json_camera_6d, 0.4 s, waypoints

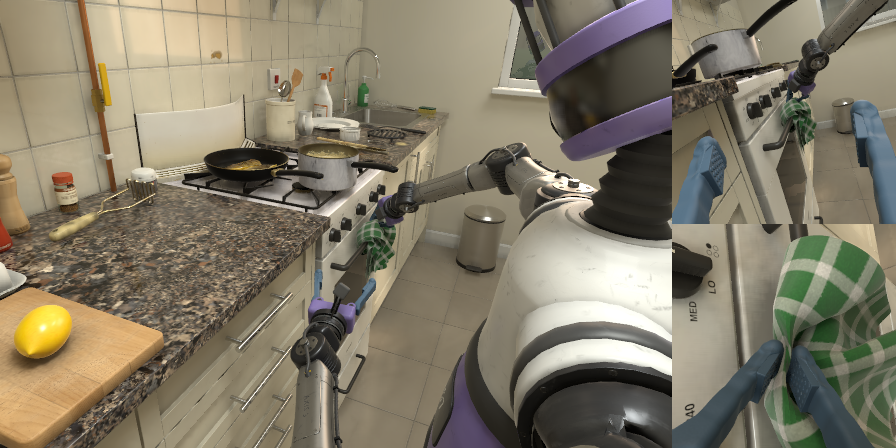R 130 -8 1408, -36 32 88, 37 91 -18, 4. L 18 121 906, 25 -53 81, 97 14 -21, 100. Camera 1325, 4 -91 -40
{"right": {"position": [0.130, -0.008, 1.408], "rotation": [0.855, -0.259, 0.450, 0.370, 0.912, -0.178], "gripper": 0.004}, "left": {"position": [0.018, 0.121, 0.906], "rotation": [0.001, -0.835, -0.550, 0.968, 0.139, -0.210], "gripper": 0.100}}

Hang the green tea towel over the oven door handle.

{"right": {"position": [0.120, 0.003, 1.381], "rotation": [0.849, -0.319, 0.421, 0.406, 0.904, -0.135], "gripper": 0.003}, "left": {"position": [0.018, 0.121, 0.905], "rotation": [0.001, -0.836, -0.549, 0.968, 0.139, -0.209], "gripper": 0.100}}
